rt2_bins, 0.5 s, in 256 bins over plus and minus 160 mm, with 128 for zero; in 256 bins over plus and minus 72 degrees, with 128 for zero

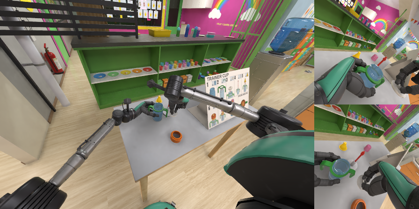R 442 -312 118, -1 0 -100, 54 -84 -1, 7, tips 15 36 124, 23 58 125, 6 58 125, -10 43 56, -22 42 51. L 527 -262 67, -42 -86 -29, -90 44 0, 61, tips 15 -8 125, 21 -83 125, 4 -84 126, -12 -84 122, -27 -81 109. Base. Head -27 33. Camera 142 -41 489, 66 -38 -65, -45 -89 6

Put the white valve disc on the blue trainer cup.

0 170 155 152 128 128 161 255 128 128 128 128 128 128 128 128 128 128 128 128 128 128 128 127 128 127 128 128 128 146 128 122 127 128 130 127 128 128 128 128 130 128 128 128 128 128 128 128 128 128
